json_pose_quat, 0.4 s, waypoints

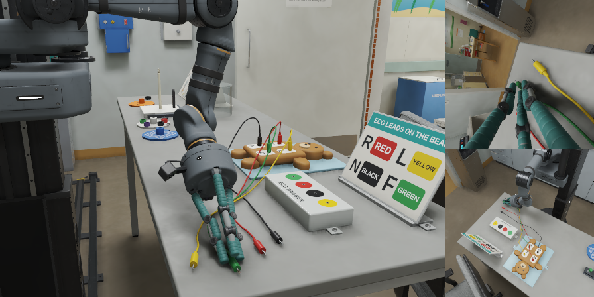R 311 399 870, 82 0 -57, -28 -87 -41, 15. Base. Camera 858 208 1232, -91 29 -30, 30 95 0
{"arm": {"position": [0.311, 0.399, 0.870], "rotation": [0.118, -0.857, 0.227, -0.448], "gripper": 0.015}, "base": [0.000, 0.000, 0.000]}

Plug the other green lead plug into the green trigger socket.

{"arm": {"position": [0.287, 0.429, 0.926], "rotation": [0.098, -0.895, 0.279, -0.333], "gripper": 0.000}}
